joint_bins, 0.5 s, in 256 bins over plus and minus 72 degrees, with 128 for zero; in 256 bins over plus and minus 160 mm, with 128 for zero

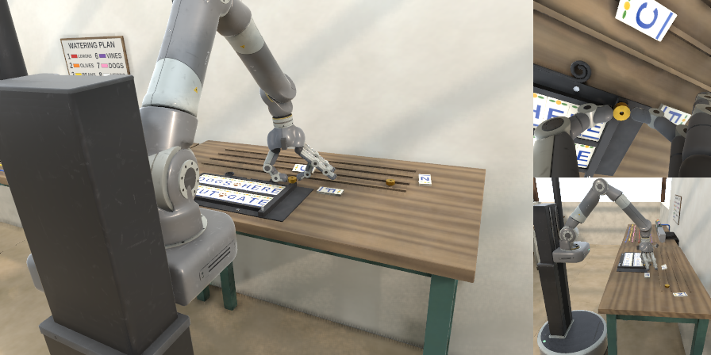R joints -9 32 -8 105 -15 48 62, 609 -2 890, 4 -10 -99, 34 -93 11, 26, tips 0 -26 158, 30 120 161, 0 24 160, -30 123 158. Torso joints 731. Base. Camera -440 -504 1382, 80 46 -38, 47 -88 -6

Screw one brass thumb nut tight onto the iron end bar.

158 125 159 134 118 118 39 45 128 128 128 128 129 127 128 128 128 128 128 128 128 128 128 128
